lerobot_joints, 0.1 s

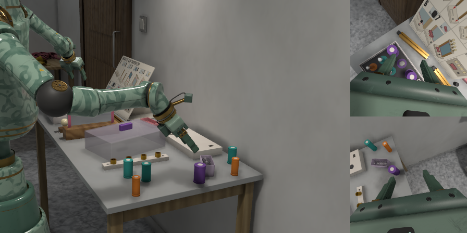R joints 50 44 -53 83 59 -63 -134, 625 -312 176, 62 6 -79, 11 -99 1, 73. L joints 61 103 -96 97 60 -41 -88, 299 705 190, 31 45 -84, 83 -56 1, 66. Torso joints 383. Base. Camera 282 -1509 634, 23 93 -28, 97 -23 3
{"right_j1.pos": 49.8, "right_j2.pos": 44.1, "right_j3.pos": -53.1, "right_j4.pos": 83.0, "right_j5.pos": 58.6, "right_j6.pos": -62.8, "right_j7.pos": -134.2, "right_grip.pos": 67, "left_j1.pos": 61.5, "left_j2.pos": 103.1, "left_j3.pos": -95.7, "left_j4.pos": 97.0, "left_j5.pos": 60.3, "left_j6.pos": -41.2, "left_j7.pos": -88.0, "left_grip.pos": 60, "t1.pos": 382.5, "forward.pos": 0.0, "left.pos": 0.0, "turn_left.pos": 0.0}

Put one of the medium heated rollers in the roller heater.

{"right_j1.pos": 49.8, "right_j2.pos": 44.0, "right_j3.pos": -53.1, "right_j4.pos": 82.7, "right_j5.pos": 58.5, "right_j6.pos": -62.5, "right_j7.pos": -134.4, "right_grip.pos": 67, "left_j1.pos": 63.5, "left_j2.pos": 103.3, "left_j3.pos": -92.4, "left_j4.pos": 105.9, "left_j5.pos": 62.3, "left_j6.pos": -51.4, "left_j7.pos": -83.7, "left_grip.pos": 60, "t1.pos": 384.1, "forward.pos": 0.0, "left.pos": -0.1, "turn_left.pos": 0.0}
